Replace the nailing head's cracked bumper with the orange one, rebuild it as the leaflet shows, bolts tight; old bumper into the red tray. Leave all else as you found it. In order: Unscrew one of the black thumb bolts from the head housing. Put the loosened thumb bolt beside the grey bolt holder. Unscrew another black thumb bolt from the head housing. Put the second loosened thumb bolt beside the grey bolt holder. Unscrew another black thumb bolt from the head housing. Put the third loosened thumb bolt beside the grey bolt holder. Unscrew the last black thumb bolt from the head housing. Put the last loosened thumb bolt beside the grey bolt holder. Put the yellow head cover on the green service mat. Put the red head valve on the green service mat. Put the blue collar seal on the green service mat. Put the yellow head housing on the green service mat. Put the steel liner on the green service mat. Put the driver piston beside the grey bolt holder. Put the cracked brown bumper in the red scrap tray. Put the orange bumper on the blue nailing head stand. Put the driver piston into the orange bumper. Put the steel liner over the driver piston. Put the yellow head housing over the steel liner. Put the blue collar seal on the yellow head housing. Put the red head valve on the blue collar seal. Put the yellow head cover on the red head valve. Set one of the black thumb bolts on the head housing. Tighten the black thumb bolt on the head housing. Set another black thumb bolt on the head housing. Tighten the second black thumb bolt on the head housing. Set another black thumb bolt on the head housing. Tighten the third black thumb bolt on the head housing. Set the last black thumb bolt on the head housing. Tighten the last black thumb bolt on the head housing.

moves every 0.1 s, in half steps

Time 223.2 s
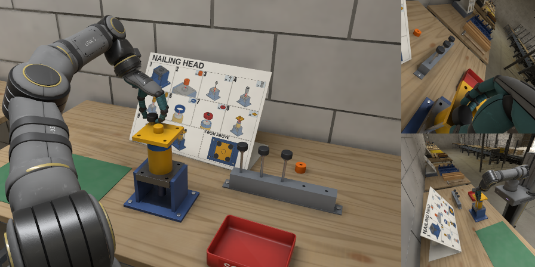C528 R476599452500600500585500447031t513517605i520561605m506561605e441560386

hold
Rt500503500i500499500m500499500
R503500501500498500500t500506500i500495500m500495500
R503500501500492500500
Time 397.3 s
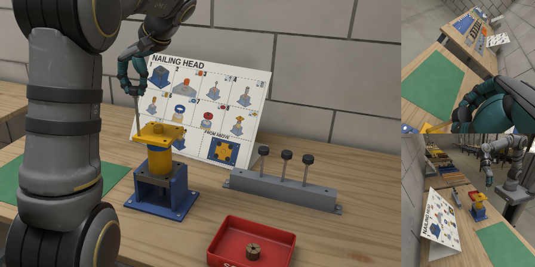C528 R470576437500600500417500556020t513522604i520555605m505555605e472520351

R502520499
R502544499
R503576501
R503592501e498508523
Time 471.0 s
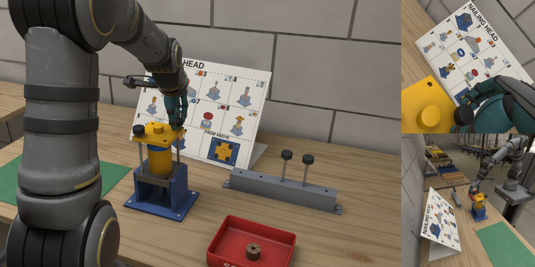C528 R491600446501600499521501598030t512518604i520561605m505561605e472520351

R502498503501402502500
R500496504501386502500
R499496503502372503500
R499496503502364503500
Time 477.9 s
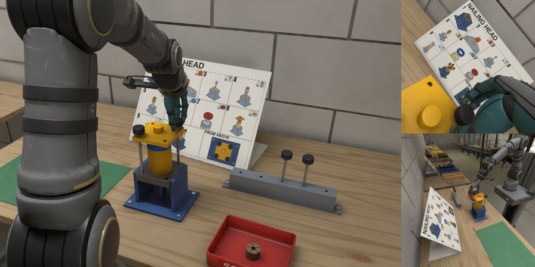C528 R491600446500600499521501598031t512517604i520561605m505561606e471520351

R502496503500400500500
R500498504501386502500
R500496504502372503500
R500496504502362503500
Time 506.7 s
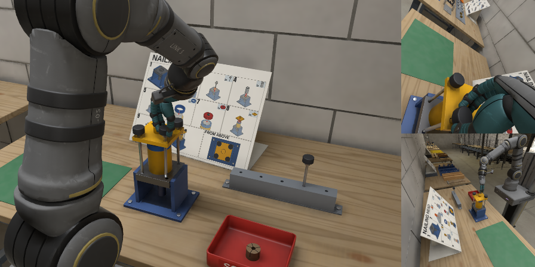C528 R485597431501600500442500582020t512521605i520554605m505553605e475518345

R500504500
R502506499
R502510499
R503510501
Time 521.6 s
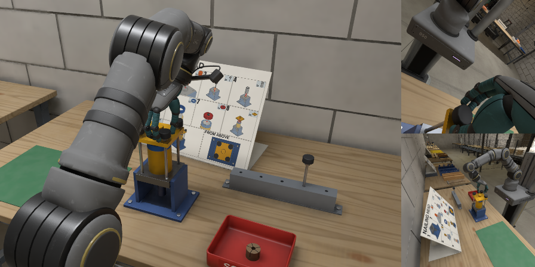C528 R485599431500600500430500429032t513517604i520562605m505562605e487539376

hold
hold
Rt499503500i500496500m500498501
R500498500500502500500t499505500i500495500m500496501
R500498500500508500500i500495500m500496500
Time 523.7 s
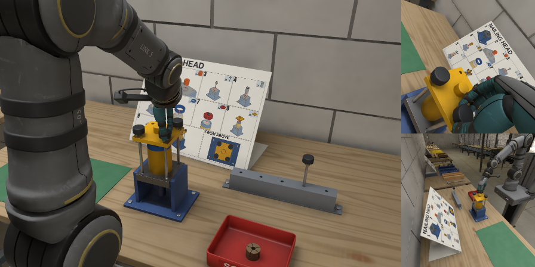C528 R485600431500600499510501600020t511522604i521555605m505555605e469517338

R498498501500570500500
R498498501502568499500
R498500501502574499500
R498500501502586499500
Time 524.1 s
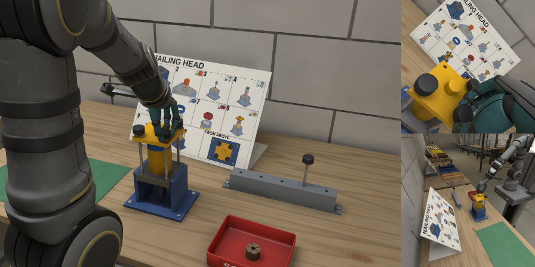C528 R485600431499600499544501590020t511523604i521556605m505555605e467517337

R498498501501600497500
R499498503501616497500t505516495i498490497
R499498503501630497500
R499498503501638497500
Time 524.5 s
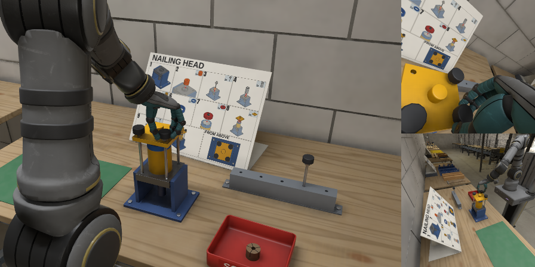C528 R485600431499600500594501535020t512522604i521556605m505555605e470518346

R499498503499644498500
R499498503499646498500
R501498502499646498500
R501498502499632498500
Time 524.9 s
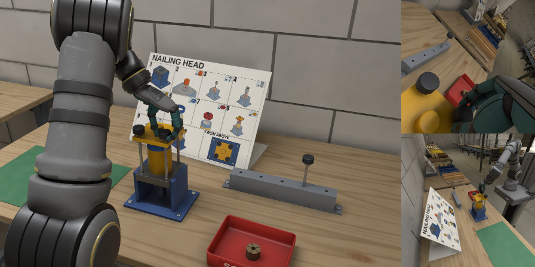C528 R485600431500600501587501451020t512522604i521556605m505555605e473527365

R501498502499614498500e517558572
R501498502497580499500
R501498502498544501500
hold
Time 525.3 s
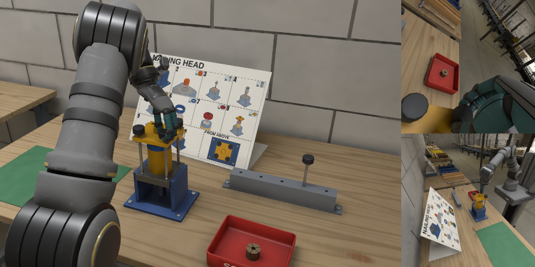C528 R485600431500600500558500418020t512522604i521556605m505555605e475534375

hold
hold
R501498502500486500500t503512497i498492498m500495498
R501498502500468500500t501503499i499498499m500498499
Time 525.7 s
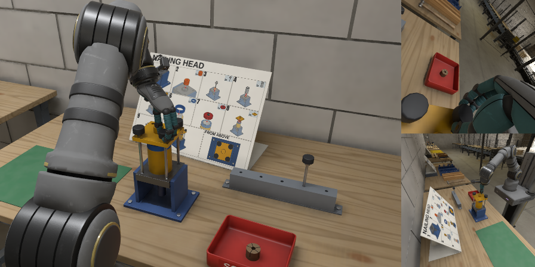C528 R485600431500600500560500420021t513522604i520556605m505555605e476534375

R501498502500430500500t500499500i500501500m500501500
R503498501500396500500t499499500i501501500m500501500
R503498501502372499500t499498500i501501500m500502500
R503498501502364499500t500497500i500502500m500502500
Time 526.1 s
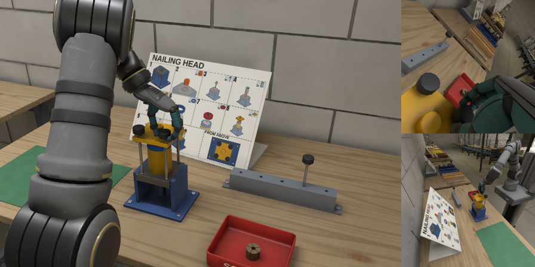C528 R485600431500600500595500468025t513520604i521558606m504558605e473527366

R502498499500362500500t500496500i500504500m500504500
R500498500500362500500i500503500
R499498498500362500500i500502500
R500498500500366500500i499500500m501501500
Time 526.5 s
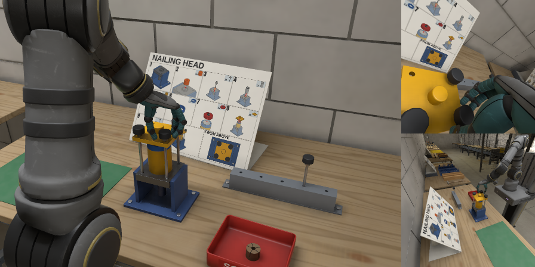C528 R485600431500600499587501549032t513517604i521561606m504561606e470519348

R502500499500384500500t500501500
R503498501501402502500t500501500
R503498501501416502500
R504498502503422501500
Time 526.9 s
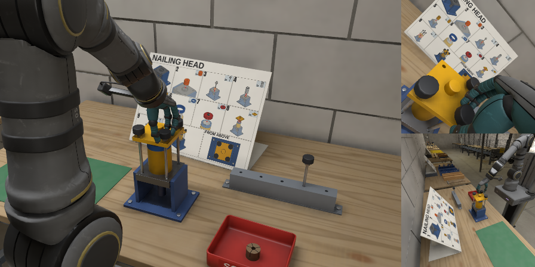C528 R485600430500600499545501589031t513518604i520561606m505561606e467517338

R506498501503426501500
R504498502502430499500
R504498502500430500500
R501500502500422500500
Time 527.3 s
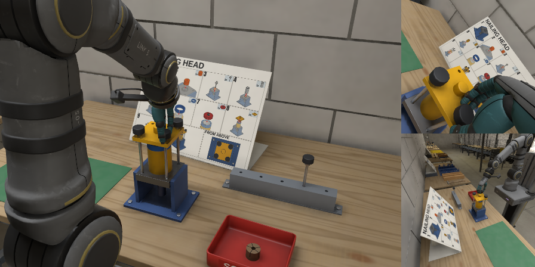C528 R485600430501600499504501600031t513518604i520561606m505561606e468517337

R501498502501406502500
R499498503501392502500
R500498504501378502500
R499498503501368502500
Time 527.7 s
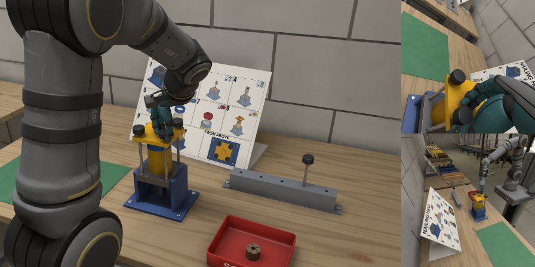C528 R485599431501600499452501588031t513518604i520561606m505561606e474518344

R503500501501362502500
R502500499501362502500
R502502499498362501500
R502502499498362501500
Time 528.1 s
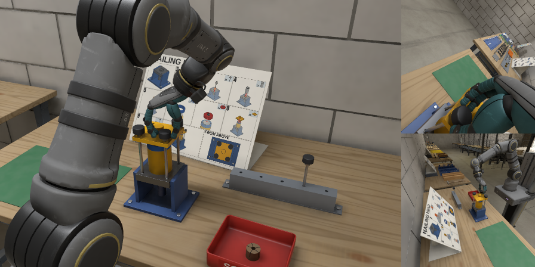C528 R485599431500600501401500515031t513518604i520561606m505561605e484525359

R502502499498362501500
R502500499500366500500
R502500499499382498500
R500500500499406498500
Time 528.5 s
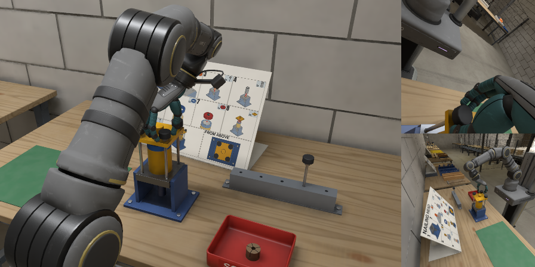C528 R485600431500600501419500442031t513518604i520561606m505561605e488536373

R500500500499442498500
hold
R502498499
hold
hold
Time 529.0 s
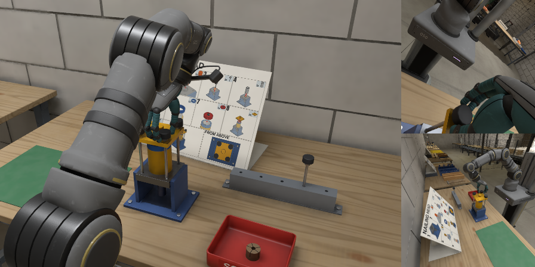C528 R485599431500600500430500428031t513518604i520561606m505561605e487539376

R502500499500502500500t500503500i500496500m500496500
R502500499500504500500t500505500i500494500m500495500
R502500499500508500500t500505500i500494500m500495500
R500498500500516500500t500499500i500494500m500494500
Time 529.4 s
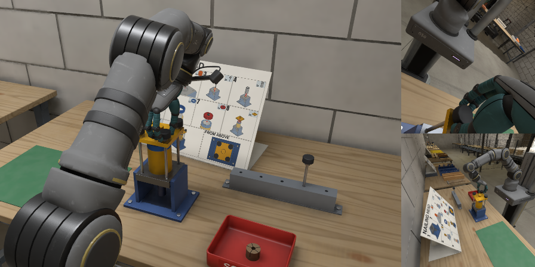C528 R485600431500600500428500430024t513520605i520557606m505557606e487539376

R500498500500538500500t500499500i500499500m500494500
R501500502500564500500t500505499i499497499m500498499
R503500501500596500500t501513497i499495498m500497498
R503500501500622500500t502519495i499492497m500495497
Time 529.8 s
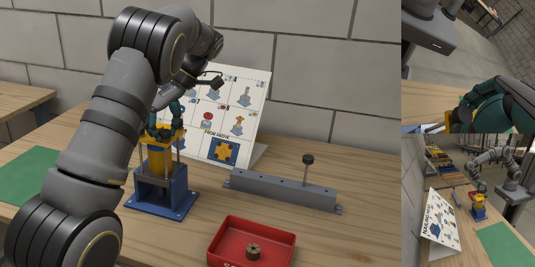C528 R485600431501600500407501464022t512521604i520556605m505555605e488535372

R502498499501638502500i499491497m500493497
R502498499501644502500
R502498499501646502500t504517495
R500498500500646500500
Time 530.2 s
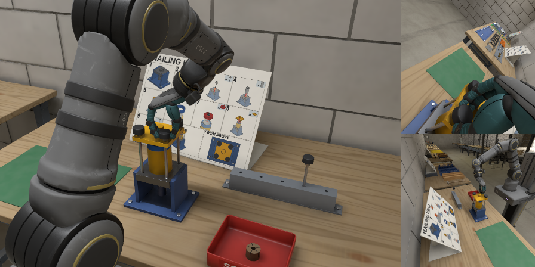C528 R485600431500600500412500547020t511522604i521555605m506555605e484524357

R500498500500646500500
R499498498500642500500
R499498498501622502500
R499498498500600500500
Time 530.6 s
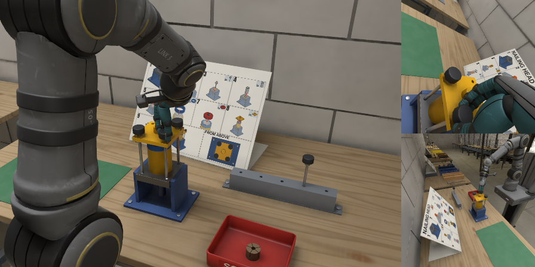C528 R485600431500600499472501596020t511522604i521555605m506555605e472518342

R499500498500584500500
R499500498502578499500t505516496i498491498
R497500499502574499500
R497500499502570499500
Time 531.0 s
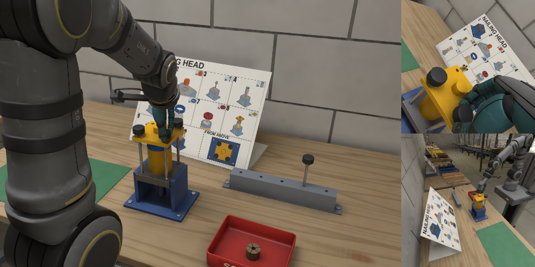C528 R486600431500600500519500598020t512523604i520556606m506556605e468517337

R497500502500568500500
R497500502500572500500
R498500501499586498500
R498498501501598497500
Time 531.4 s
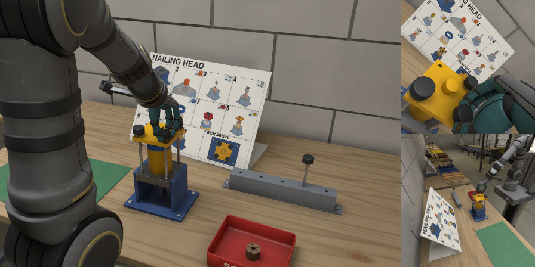C528 R485600430499600499560501580020t512523604i520556606m506556605e467517338

R499498503501614497500
R499498503501628497500t505515496i498489497m499492497
R499498503499638498500
R499498503499644498500
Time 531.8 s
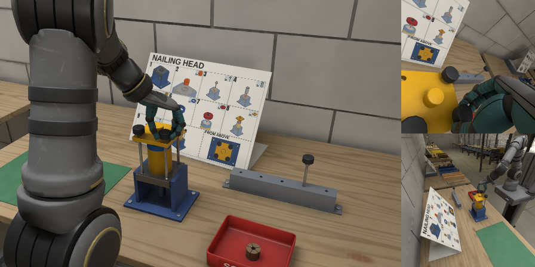C528 R485600431499600500599501516020t512522604i520556606m505555605e471520350

R499500503499644498500
R499500503499646498500
R499500503499634498500
R501500502497616499500e517558577
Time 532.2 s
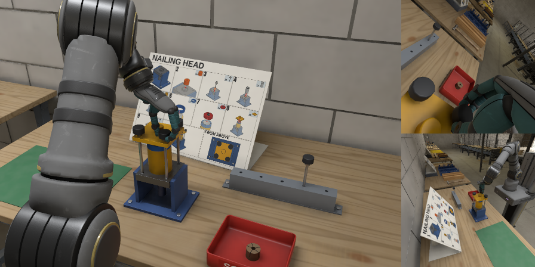C528 R485600431500600501578501438020t513522604i520556606m505555605e474529369

R501498502497584499500
R501498502497548499500
hold
hold
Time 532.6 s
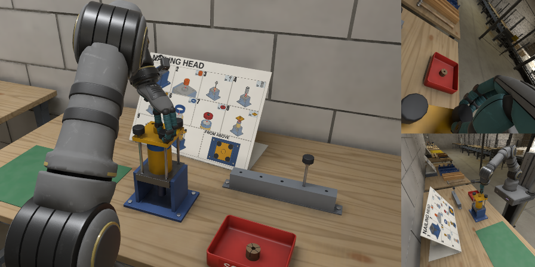C528 R485600431500600500557500418020t513522605i520556606m505555605e475534375

hold
R501500502500486500500t503512497i499492498m500495498
R503500501500468500500t501504499i500497499m500498499
R503498501500430500500t500499500i500501500m500501500
